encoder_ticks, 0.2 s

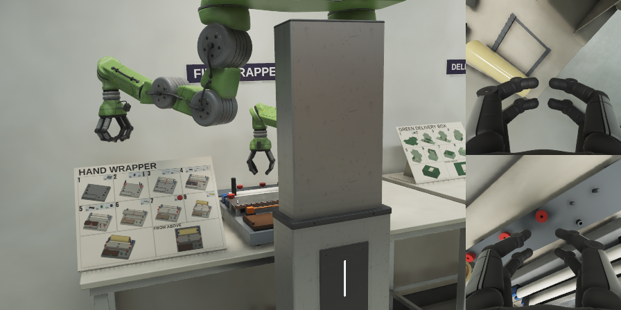R joints -9 21 38 37 139 121 -89, 603 -107 126, -2 1 -100, -54 -84 0, 38, tips 18 -27 146, 18 27 147, -18 27 147, -18 -27 146. L joints 35 17 78 19 119 149 28, 498 493 311, 0 0 -100, -57 82 0, 14, tips 18 15 131, 18 -15 131, -18 -15 130, -18 15 131. Torso joints 843. Base. Camera -934 522 462, 94 -31 -15, -32 -95 -4
1941,2291,2483,2470,3635,3422,1031,38,18,-27,146,18,27,147,-18,27,147,-18,-27,146,2450,2238,2932,2264,3399,3746,2367,14,18,15,131,18,-15,131,-18,-15,130,-18,15,131,843,0,0,2048

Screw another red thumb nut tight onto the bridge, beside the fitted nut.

1946,2328,2424,2455,3667,3345,1049,38,18,-27,146,18,27,147,-18,27,147,-18,-27,146,2451,2236,2934,2265,3398,3747,2365,14,18,15,131,18,-14,130,-18,-15,130,-18,15,131,843,0,0,2048
